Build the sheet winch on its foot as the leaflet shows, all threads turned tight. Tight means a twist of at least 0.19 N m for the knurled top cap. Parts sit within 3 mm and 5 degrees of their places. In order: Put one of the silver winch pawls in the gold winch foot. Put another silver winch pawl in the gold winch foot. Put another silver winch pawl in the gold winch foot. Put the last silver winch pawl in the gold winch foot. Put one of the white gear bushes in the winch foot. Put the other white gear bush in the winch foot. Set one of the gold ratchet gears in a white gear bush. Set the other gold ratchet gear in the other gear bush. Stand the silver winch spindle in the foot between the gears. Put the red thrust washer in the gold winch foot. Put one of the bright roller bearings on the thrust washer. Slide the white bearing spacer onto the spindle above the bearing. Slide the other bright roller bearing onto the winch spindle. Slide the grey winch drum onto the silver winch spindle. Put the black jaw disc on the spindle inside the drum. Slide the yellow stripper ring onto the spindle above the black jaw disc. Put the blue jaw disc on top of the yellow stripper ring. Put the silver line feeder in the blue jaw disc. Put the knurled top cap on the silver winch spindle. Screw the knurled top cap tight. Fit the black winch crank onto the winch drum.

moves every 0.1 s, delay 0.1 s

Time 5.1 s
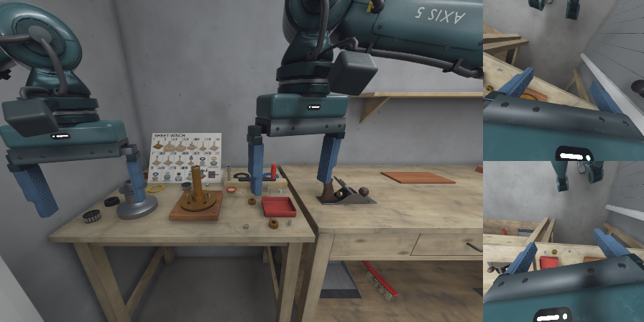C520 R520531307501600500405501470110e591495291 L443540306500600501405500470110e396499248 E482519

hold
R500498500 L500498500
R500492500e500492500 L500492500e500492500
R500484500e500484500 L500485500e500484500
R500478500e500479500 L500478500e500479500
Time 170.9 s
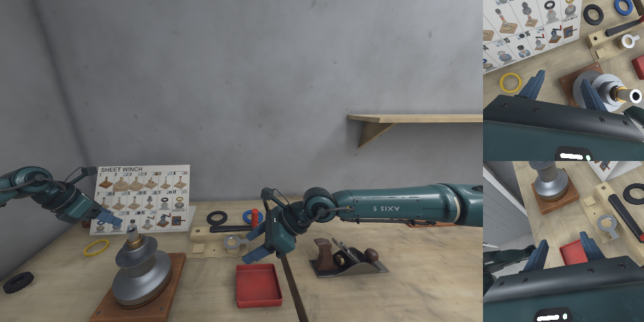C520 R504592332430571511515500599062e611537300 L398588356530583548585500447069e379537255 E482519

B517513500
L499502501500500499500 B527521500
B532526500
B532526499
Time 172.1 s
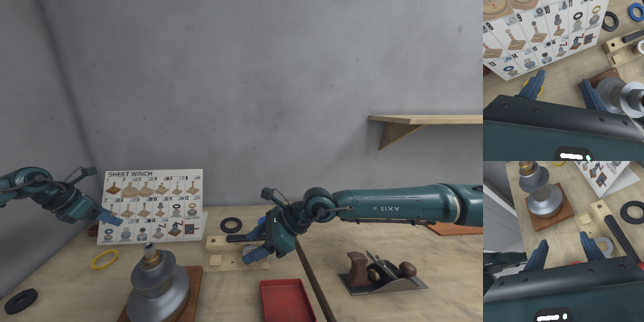C520 R504592332430571511515500599062e611537300 L399588356530582548585500447069e379537255 E482519

hold
hold
hold
R498503509500502500512
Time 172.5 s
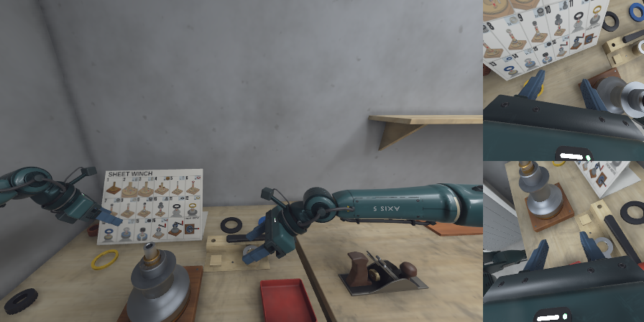C520 R504592332430571511515500599062e612537300 L398588356530582548585500447069e379537255 E482519

R496508519500504500524
R493512531500507499500
R491516540499510499525
R490518545499513499500
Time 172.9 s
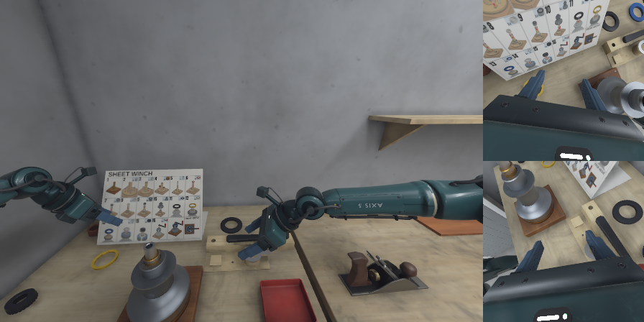C520 R501596342432572516523500597087e608537304 L398588356530582548585500447069e379537255 E482519

R490519547500514498519e471493522
R490518548500514498500e469499522
R490518549500515499500e472509520
R491519548500516499500e470509519
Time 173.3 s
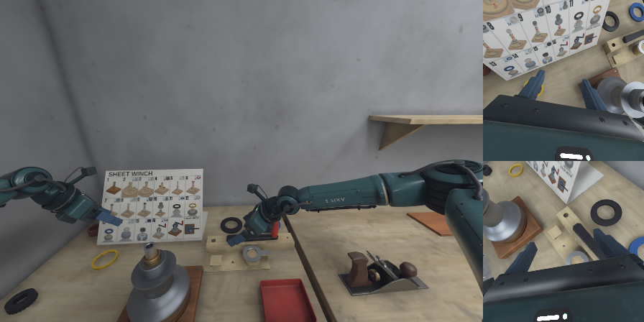C520 R497604362438573528542500591110e596535314 L398588356530582548585500447069e379537255 E482519

R491519548500515498500e467507518
R490518549499515498500e463506517
R490519549499515499500
R491518549500515499500
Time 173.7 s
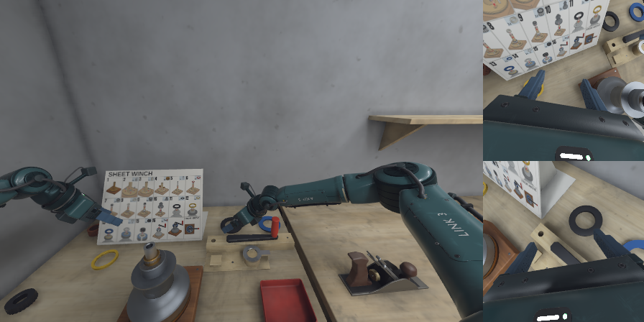C520 R492612383448575540561500579110e581539322 L398588356530582548585500447069e379537255 E482519

R492519548500514499500
R492520545499513499500
R493521539499511499500
R495519526500508499500
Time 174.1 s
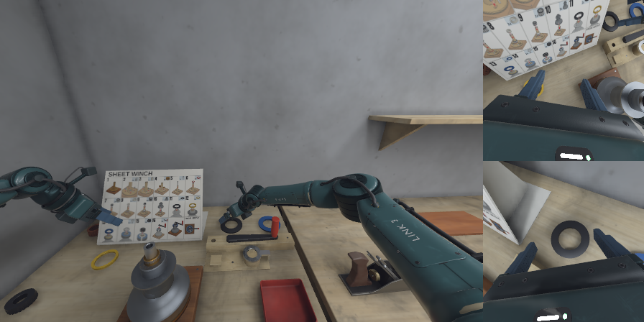C520 R488622404458577549576501565110e560551327 L398588356530582548585500447069e379537255 E482519

R498516513501505500500
R500509505
R501503502500501500500
hold
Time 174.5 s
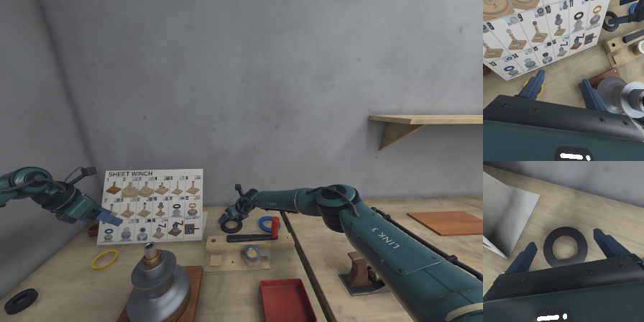C520 R487627407460576551579500561110e555555327 L398588356530582548585500447069e379537255 E482519

hold
R499505498
R498510495
R499515495
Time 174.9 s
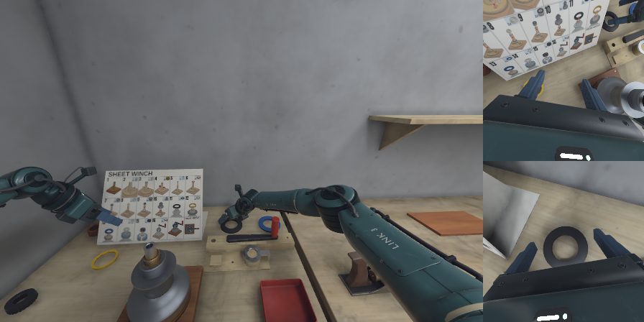C520 R487629406461577551579500561110e555556327 L398588356530582548585500447069e379537255 E482519

R499517497
R500516499
R500511500
hold
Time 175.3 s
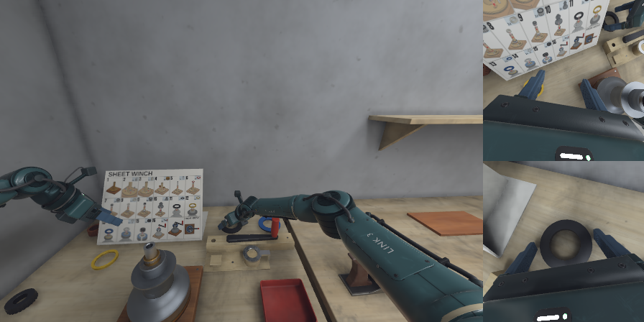C520 R487635405461577551579500561110e554559327 L398588356530582548585500447069e379537255 E482519

R500501501
R500500501501500500460
R500500500500500500460
R500500500500500500460
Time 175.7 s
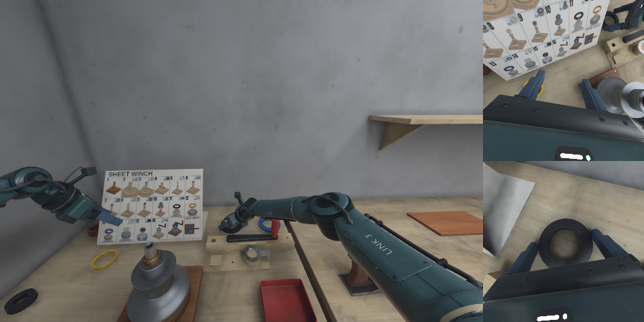C520 R487636405460577551579500561103e553560326 L398588356530582548585500447069e379537255 E482519

R501500500500500500490
R500500500500500500490
R500500500500500500490
hold
hold
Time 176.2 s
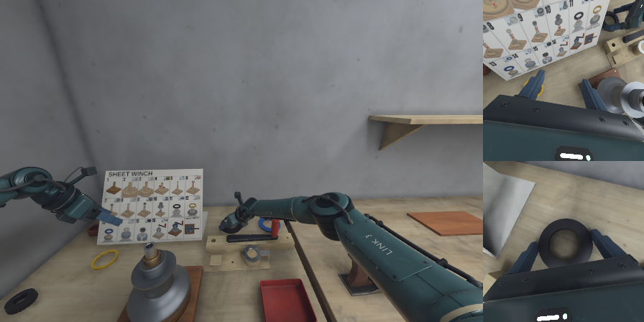C520 R487636406460576551579500561102e553560326 L398588356530582548585500447069e379537255 E482519

hold
hold
R500489499
R498478495500499500500
R491469484500497500500
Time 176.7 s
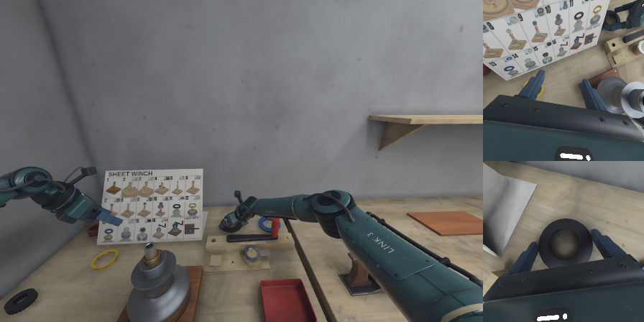C520 R487631405460576551579500562102e555556327 L398588356530582548585500447069e379537255 E482519

R484465472500495500500e510463501 Le500500500
R481463465500494499500
R479466461499493499500
R478466460499493500500
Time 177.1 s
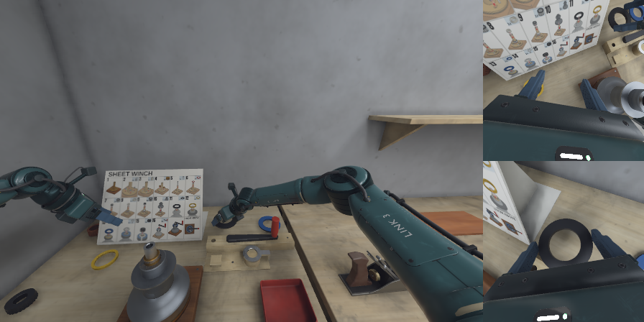C520 R480618393457576548574499567102e559544327 L398588356530582548585500447069e379537255 E482519

R478466460500493500500
R478465460500492500500
R478466460499492500500
R478466461499492500500e499476494
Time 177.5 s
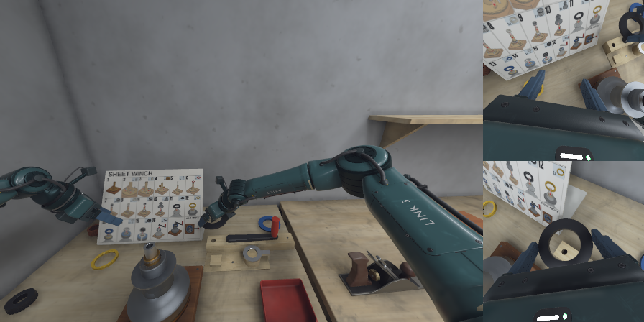C520 R471603376452576543567499575102e561532325 L398588356530582548585500447069e379537255 E482519

R478466460500492500500e497476493
R478466460500492500500e496478493
R478466460500492500500e495480493
R478466461500492500500e493480492
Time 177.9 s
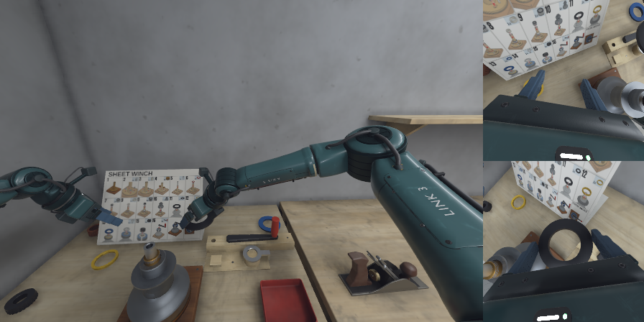C520 R460586357447576537556499583102e560520321 L398588356530582548585500447069e379537255 E482519

R479467461500493500500e492481492
R478466461500493500500e491481492
R478467460500493500500e489482491
R478475458499493500500e486484491
